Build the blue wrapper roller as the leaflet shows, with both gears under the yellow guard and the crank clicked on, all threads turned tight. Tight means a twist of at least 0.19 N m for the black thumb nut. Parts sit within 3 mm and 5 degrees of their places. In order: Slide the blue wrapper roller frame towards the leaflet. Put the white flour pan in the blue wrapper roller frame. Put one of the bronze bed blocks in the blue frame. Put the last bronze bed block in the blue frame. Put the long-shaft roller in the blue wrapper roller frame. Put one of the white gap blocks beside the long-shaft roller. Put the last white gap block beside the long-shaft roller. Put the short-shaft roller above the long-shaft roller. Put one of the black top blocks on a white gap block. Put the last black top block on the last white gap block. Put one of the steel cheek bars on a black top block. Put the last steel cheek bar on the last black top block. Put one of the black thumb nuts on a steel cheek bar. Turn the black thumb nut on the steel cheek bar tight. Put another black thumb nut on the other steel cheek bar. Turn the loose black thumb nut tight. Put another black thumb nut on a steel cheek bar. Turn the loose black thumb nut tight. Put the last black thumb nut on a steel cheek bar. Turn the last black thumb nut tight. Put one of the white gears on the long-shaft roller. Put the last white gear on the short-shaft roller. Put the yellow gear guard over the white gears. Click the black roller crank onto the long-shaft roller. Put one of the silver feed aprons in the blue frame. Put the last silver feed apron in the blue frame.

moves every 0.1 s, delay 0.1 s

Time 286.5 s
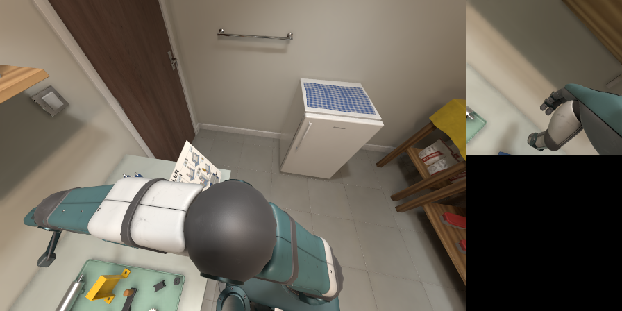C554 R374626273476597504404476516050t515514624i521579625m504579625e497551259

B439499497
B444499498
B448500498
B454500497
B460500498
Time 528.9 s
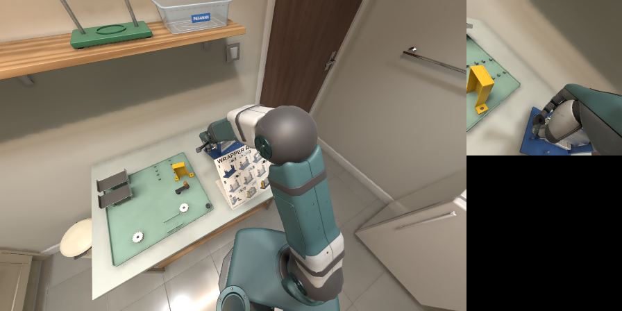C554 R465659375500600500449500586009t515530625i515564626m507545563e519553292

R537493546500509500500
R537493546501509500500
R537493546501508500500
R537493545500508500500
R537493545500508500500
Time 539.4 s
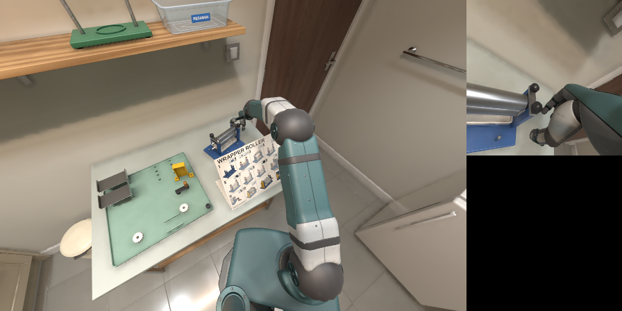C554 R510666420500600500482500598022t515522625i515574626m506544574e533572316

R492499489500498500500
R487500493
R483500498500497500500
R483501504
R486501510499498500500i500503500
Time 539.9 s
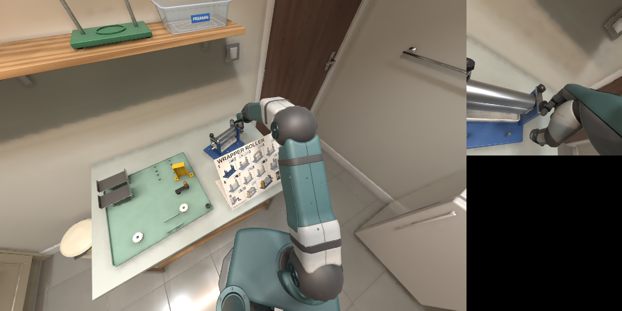C554 R506665416500600500479500598019t515522625i515568625m506544574e531568314

R492501514i499505500
R497501516500500500500i499508501
R504501516i498511502
R512501515500502500500i498513502
R518501510500503500500i497512501
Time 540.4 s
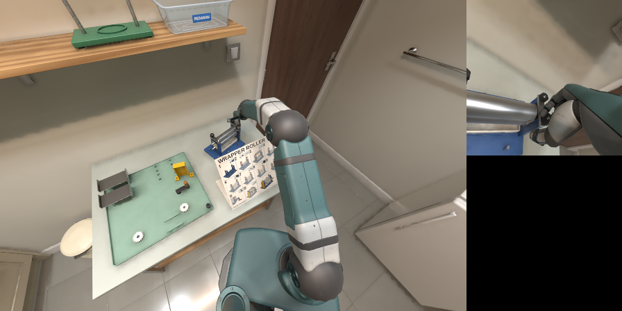C554 R502665421500600500478500598018t515522625i517566624m506544574e530574317

R519500503500503500500i498505500
R515499496i500498500
R510500490500501500500i500495500
R506500487i501494500
R502499486
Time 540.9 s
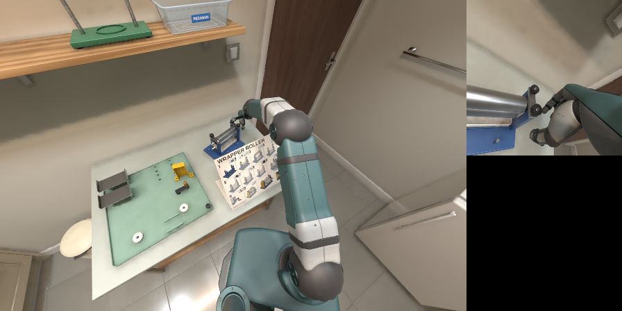C554 R509666422500600500482500598022t515522625i515575626m506544574e533573317

R496499487500499500500
R491500489500498500500
R487501493500498500500
R484501498500497500500
R484501505i500502500
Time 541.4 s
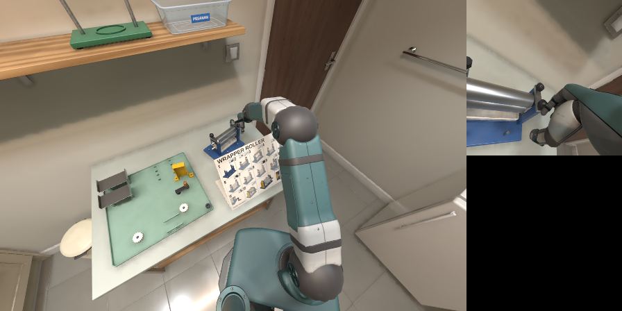C554 R507665416500600500480500598019t515522625i515569625m506544574e532568314

R487501510i500504500
R491501514500499500500i499506501
R497501516i499509502
R502500515500500500500i498512502
R504500509500501500500i498512501
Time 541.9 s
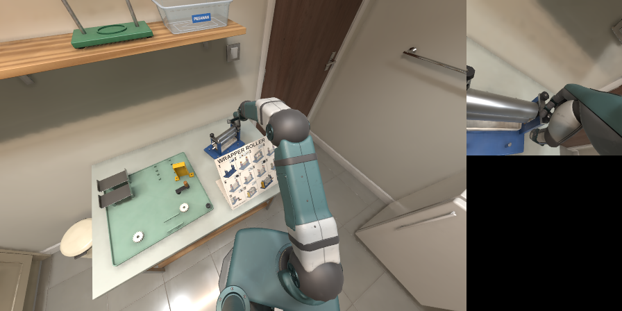C554 R502665420500600500477500597017t515522625i516565624m506544574e530573316

R505500504i498510501
Ri498505500
Ri499501500
R501500504i500496500
R504500511500501500500i500494500
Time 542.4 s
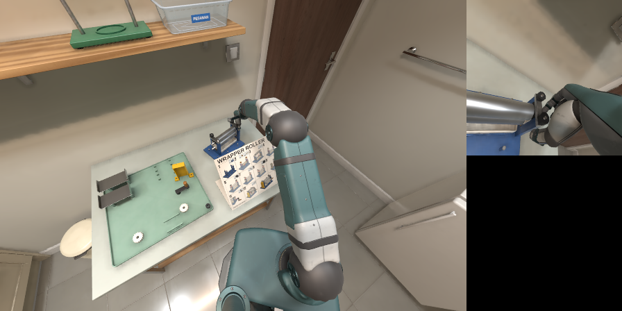C554 R503666422500600500478500598023t515522625i514578626m506544574e530574317

R505500512501499499500i501495500
R503500506503494496500
R500500501505490493500
R499500498506487491500
R499501498506486490500
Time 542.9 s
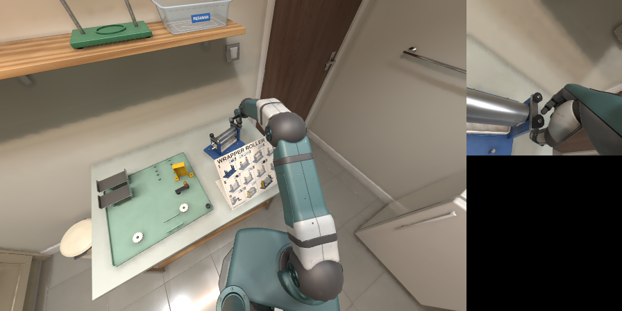C554 R504666426505600504471498596021t515522625i515573626m506544574e530576319

R499500499506486490500
R498500498506486490500
R498501498507485489500
R498501498507486489500
R498501498507486489500
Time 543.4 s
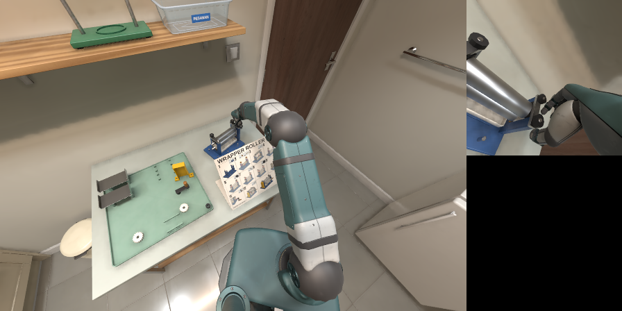C554 R504666425521596519447495585021t515522625i515572626m506544574e530574317

R499501498506487489500
R499501498507487489500
R499501498506488489500
R499501498505489491500
R500501499504493494500
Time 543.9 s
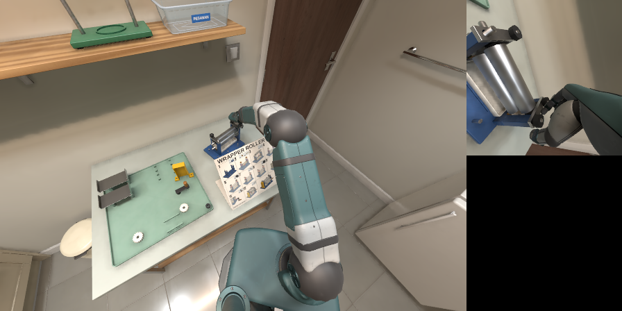C554 R504666425532587536428498569021t515522625i515572626m506544574e529572316

R500501500502497497500
hold
R500500500
R500500499500500500500
hold
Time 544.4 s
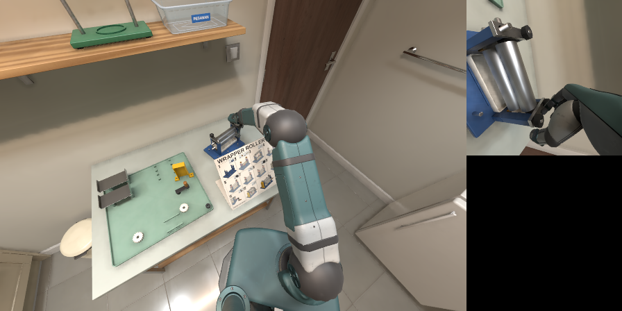C554 R504666425535584542423500564021t515522625i515572626m506544574e528572315

hold
hold
R500499500t500501500i500498500
R500498500
hold
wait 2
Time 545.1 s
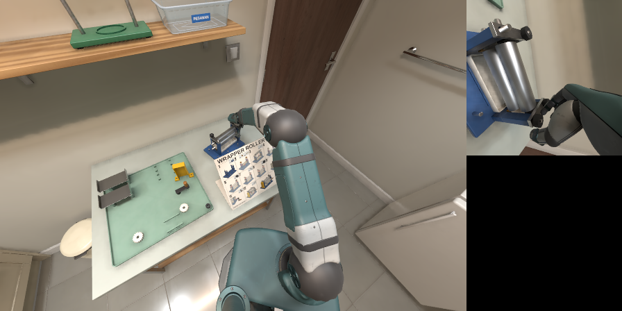C554 R504666425535584542423500564020t515523625i515571626m506544574e528572315

Rt500506500i500493500
hold
Rt500506499i500493499
Rt500506499i500497499
Rt501506499i501492498
Rt501514496i502483495m500500497
Rt502523492i504474490
Rt503525491i505472489m500500497
R500499500498502502500i505473489m500500497
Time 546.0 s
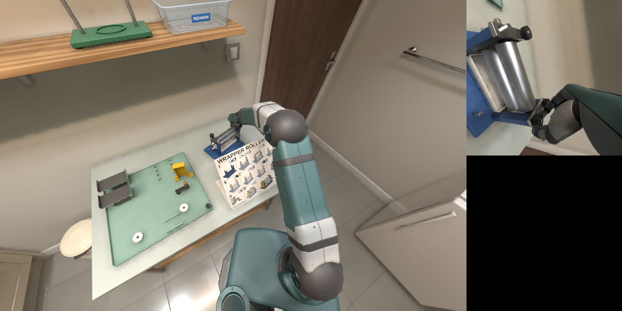C554 R504666425535584542423500564008t515530624i515564625m506544572e528572315

R500498501494506505500t502526490i505472488m500500497
R501498502489514511500t503527489m500500497
R502497503485524519500t503526490i505473489m500500497
R503497504483533525500t503524491i503475490m500500497
R504498504485540528500t503519493i503478492m500500497
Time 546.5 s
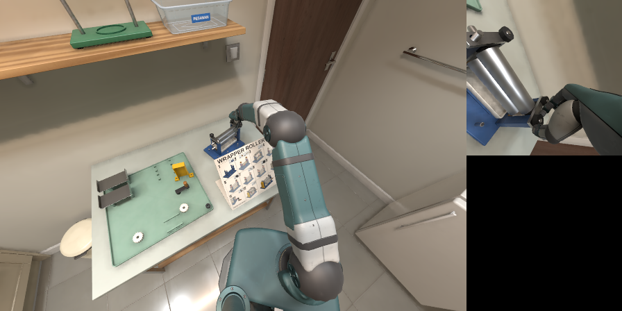C554 R504666425527593523438499578007t514531624i516563625m506544568e529574317

R505498503489538526500t505519494i502480493m500500497
R504499501494530521500t507517494i498482493
R504499500497519513500t510516495i500484494m500501498
R503499500499509506500t511515496i502486495
R503499500t511514497i501487496
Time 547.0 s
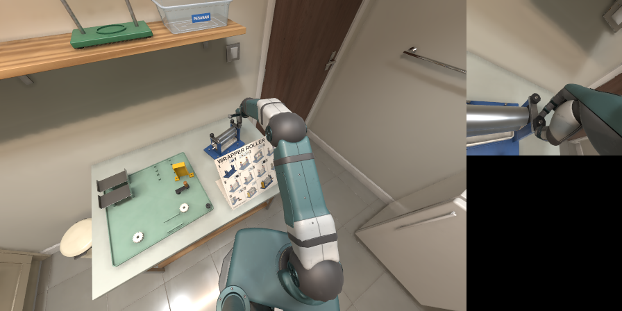C554 R504666426493600499490500599007t509530623i516562625m506544564e531577319

Rt511514496
Rt511515496
Rt505508498i501493498
Rt499500500i501500500
Rt498498500i500502500
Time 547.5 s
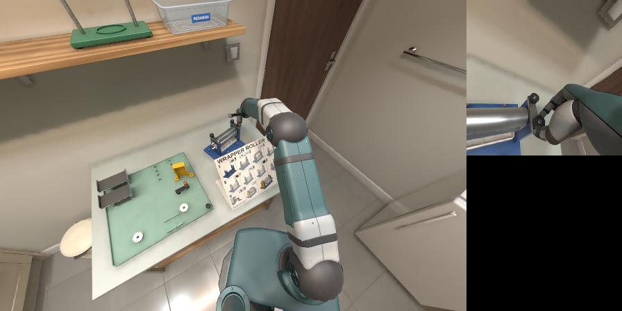C554 R504665426491600499492500600009t512530624i516562626m506545563e531577319

R502499500500500500500t499496500i500504500
Rt501494500i500507500m500499503
R500500499500499499500t503495500i499507499m500500506
R498500499501495497500t504497500i499504500m500500506
R498500500501489493500i499501500m500500506
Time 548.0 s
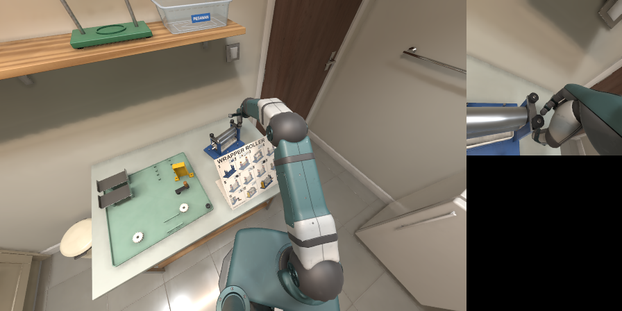C554 R505665426492600499490500600019t512523624i516570625m506544567e531577319

R498500499503480486500m500499505
R496501498507468478500t501500500m500500502
R495501497512462473500m500500502
R496501496517462473500m500500502
R497501495517468477500
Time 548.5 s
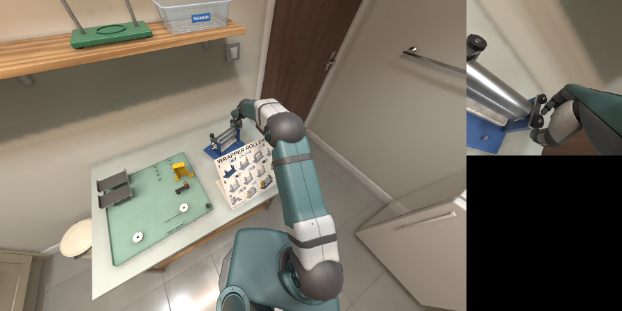C554 R504666426523596517444499583019t515523624i515571626m506544572e530576318

R498501495514478483500
R500501497509488490500
R500501499504495496500
hold
R500500500500500500500
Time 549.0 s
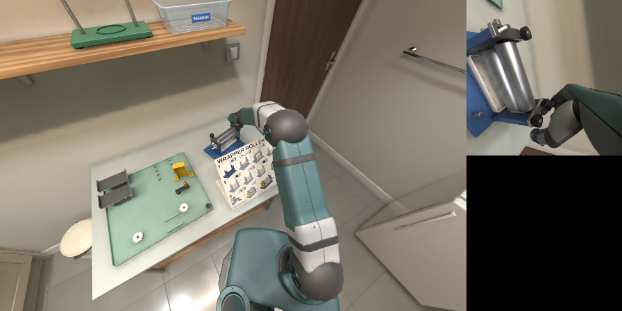C554 R504665425535584542423500564019t515523624i515571626m506543574e528572315

hold
Rt501509500i500495500
hold
Rt500504500i500494500
Rt500498500i500494500
Rt500507498i501492498
Rt502524492i504476491m500500498
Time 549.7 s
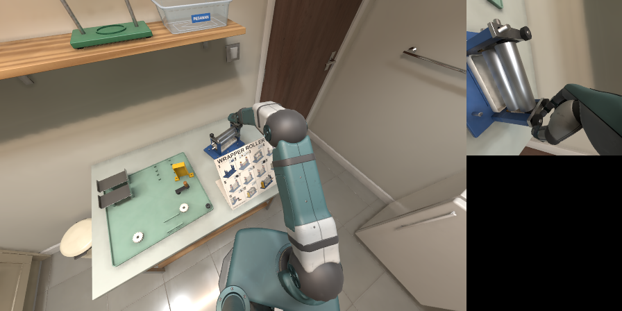C554 R504665425535584542423500564011t515528624i515565626m506543574e528572315

Rt505538483i507464481m500500497
Rt505537483m500500497
R501500500498502502500i506465482m500500497
R501499500494506505500t505535484i506467483m500500497
R502499502489514511500t506533485i506469485m500500497
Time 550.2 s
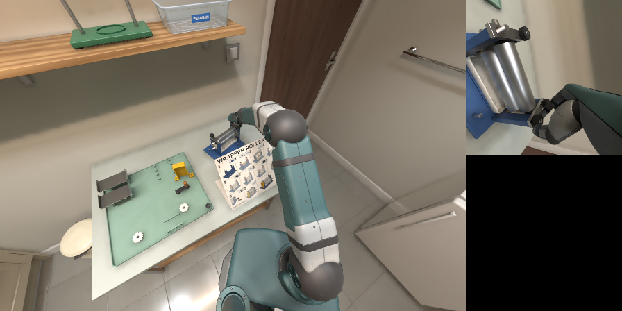C554 R504666425534585539425500566007t514531624i516563625m506544570e528572315

R503498504485525518500t506529488i505472488m500500497
R505498504483534525500t506527490i504475490m500500497
R506499504485540528500t508524491i504478491m500500497
R507499503489538526500t508522493i502480493m500500497
R506500501494530521500t511521493
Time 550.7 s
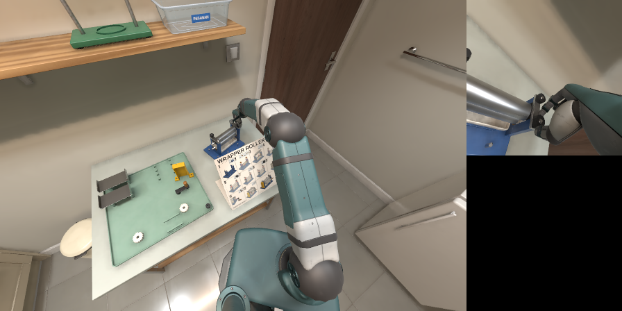C554 R504666425507600503468499595007t509531623i519563625m507544565e530576319

R504500500497520514500m500501498
Rt512520493i502481493
Rt511519494i503482494
hold
Rt510520493i503481493
R501500500t504510497i500490497
Rt499500500i499500500
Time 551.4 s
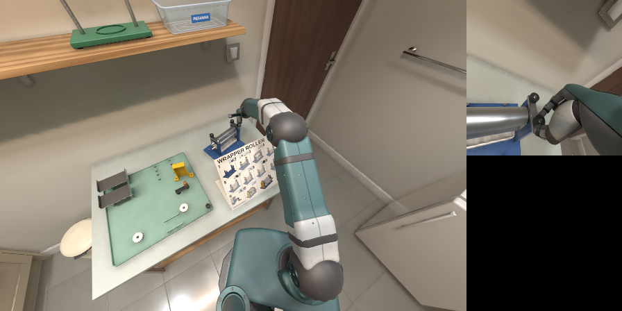C554 R504666425491600499491500600007t513531624i516563625m507545563e531576319

Rt499498500i500502500
Rt500496500i500504500
Rt502493500i500506500m500500502
R502500500500499499500i500506500m500500506
R501500500500496497500t503496501i500503500
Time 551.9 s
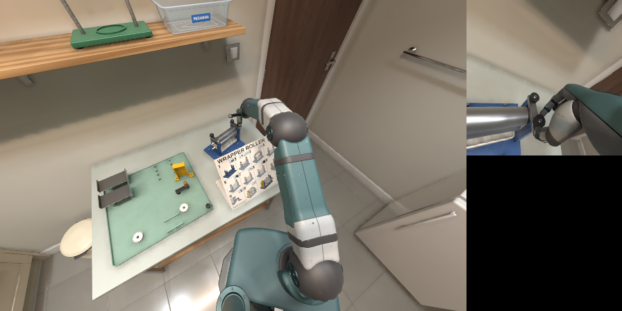C554 R505666426491600499491500600014t512527624i516568625m507545563e531576319

R499499500501490493500m500500506
R497499500504480486500m500499505
R496500499508468478500m500499505
R496501497512462473500
R496502495516462472500
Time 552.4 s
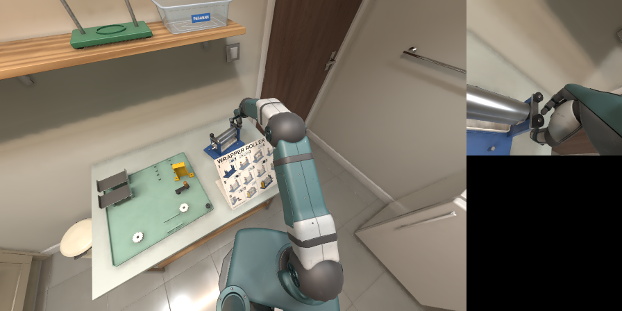C554 R505666426511599505464499593019t515523625i516571625m507544572e530576319

R496501495517468476500
R497501495514478483500
R499501497509488490500
R500501499504495496500
hold
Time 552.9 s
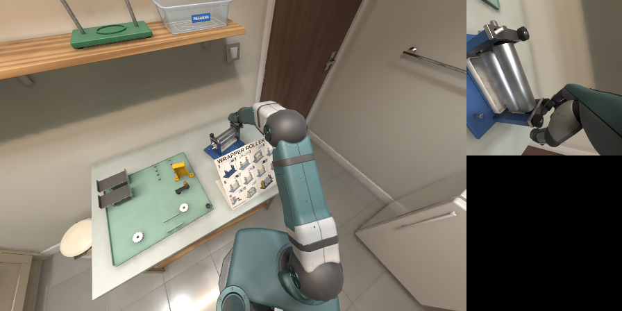C554 R504666425535585540424500565019t515523625i516571625m507543574e528572315

hold
R500500500500500500500
Rt500506500i499495500
hold
Rt500506500i500495500
Rt500505500i500494500
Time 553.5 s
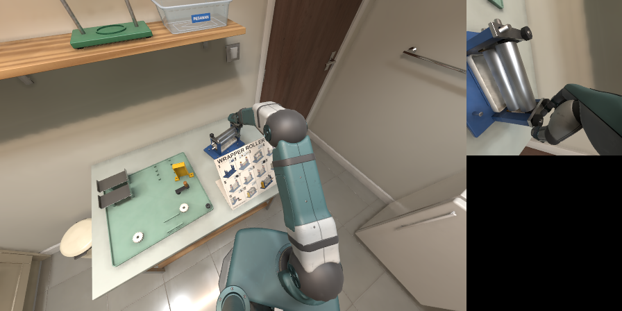C554 R504666425535584542423500564012t515528625i515567626m507543574e528572315

Rt501504499i501495499
Rt502519493i503480493m500500498
Rt504532486i506468485m500500497
Rm500500497
R500499500498502502500m500500497
R500499501494507505500m500500497
R501498502489514511500t504529488i505471488m500500497
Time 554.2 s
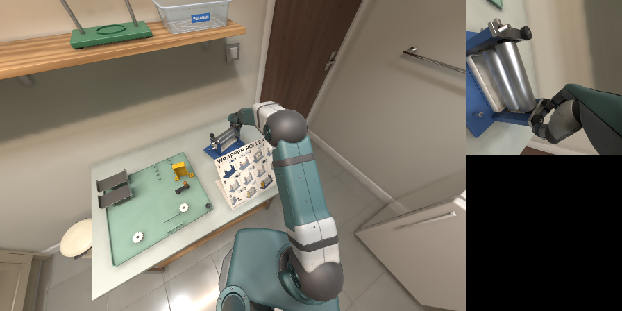C554 R504666425535585540424500565007t515532624i516563625m507544571e528572315

R502498504485524518500t504527489i504473489m500500497
R504497504484533524500t505526490i504475490m500500497
R506498504485540528500t507523492i503479492m500500497
R506499503488539527500t508521493i500481493m500500497
R505499501493531521500t511520493m500500497
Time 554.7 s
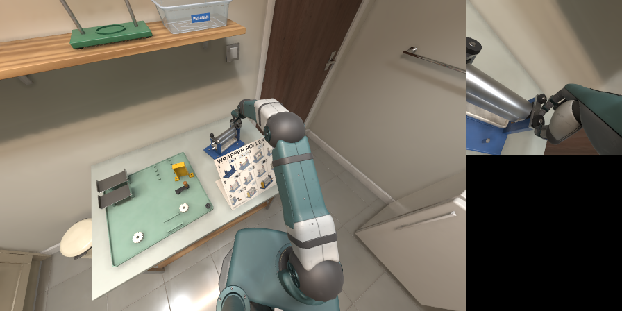C554 R504666425512599506461499592007t509531624i519562625m507544566e530576318

R505499500497519513500t513520494i500483494m500501498
R504499500499509506500t514519494
Rt514518494i500483494
Rt514517495i501485495
hold
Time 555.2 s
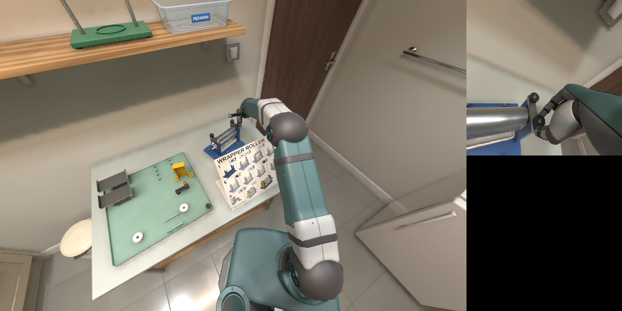C554 R504666426491600499492501600007t511531624i515563625m507545563e531577319

R499500500
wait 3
R499499500t507510497i501491497
Rt501502500i500498500
Rt500498500i500502500
R499499500501499499500t501496500i500504500
Rt502493500i500506500m500500502
R500500500500498498500t504493500i500506500m500499505
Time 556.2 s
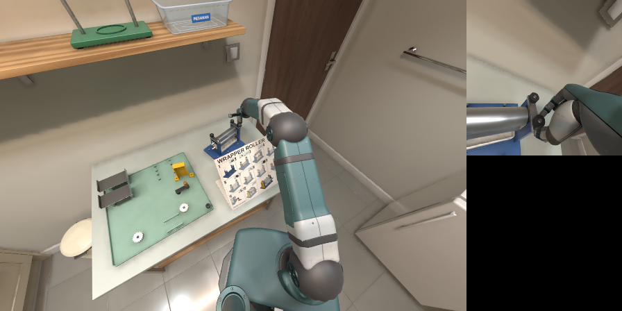C554 R505666426491600499491500600012t511528624i515566625m507545563e531577319

R499500499500493495500t503496500i500503500m500500506
R499500499502485490500m499500506
R498500499506474482500t501501500m499500506
R497500498510464475500m500500502
R496501496514461472500m500500502
